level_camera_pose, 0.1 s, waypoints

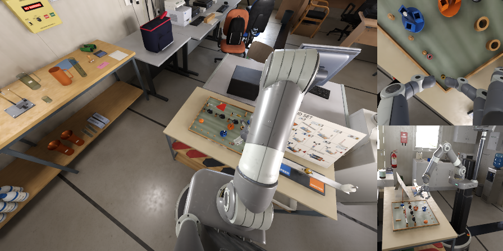R 385 829 386, 2 100 0, 95 -2 31, 18, tips 0 -22 158, 30 122 159, 0 20 160, -30 125 157. Base. Camera 925, 0 85 53, 100 0 0
R596707346502600500595498531018t500500500i500500500m500500500r500500500 B500500500

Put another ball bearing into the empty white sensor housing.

R587717351502600501589498545018i500503498
